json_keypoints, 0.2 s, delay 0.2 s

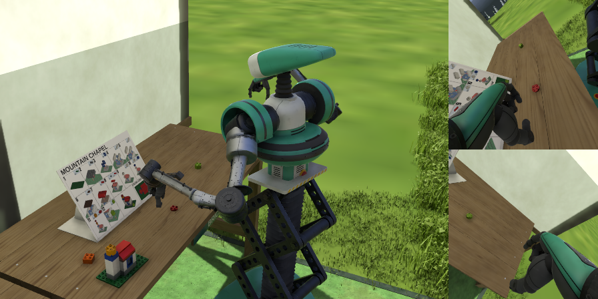R 440 -349 1093, 0 0 -100, 92 39 0, 49, tips 15 3 124, 15 91 125, 7 44 74, -10 40 66, -22 39 59. L 265 414 873, -1 1 -100, -68 73 1, 23, tips 17 -20 107, 17 -73 108, 6 -43 74, -10 -41 66, -21 -39 60. Base. Camera -912 1282 1798, 63 -65 -43, -71 -71 3
{"right": {"points": [440.1, -349.1, 1212.8, 408.7, -362.4, 1092.7, 471.9, -335.4, 1092.9], "thumb": [14.9, 3.5, 124.3], "index": [14.8, 90.9, 124.9], "middle": [6.6, 43.6, 74.1], "ring": [-9.8, 40.4, 66.1], "little": [-21.6, 38.7, 59.4]}, "left": {"points": [265.6, 413.3, 992.9, 250.1, 429.8, 873.1, 279.4, 398.2, 872.7], "thumb": [16.7, -20.3, 106.9], "index": [16.8, -73.2, 107.9], "middle": [6.0, -43.4, 74.2], "ring": [-9.7, -40.6, 65.5], "little": [-21.4, -38.7, 59.9]}, "base": [0.0, 0.0, 0.000]}

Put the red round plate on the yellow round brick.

{"right": {"points": [440.2, -349.0, 1212.8, 408.8, -362.2, 1092.7, 472.1, -335.2, 1092.9], "thumb": [14.6, 3.7, 124.8], "index": [14.8, 90.7, 124.9], "middle": [6.6, 43.6, 74.2], "ring": [-9.8, 40.5, 66.2], "little": [-21.4, 38.4, 59.3]}, "left": {"points": [305.6, 327.2, 950.3, 296.0, 346.3, 830.3, 314.9, 308.0, 830.3], "thumb": [16.7, -20.4, 106.9], "index": [16.8, -73.3, 107.9], "middle": [6.5, -43.2, 74.0], "ring": [-9.7, -40.7, 65.6], "little": [-21.2, -38.7, 60.0]}, "base": [0.1, -0.2, 0.000]}
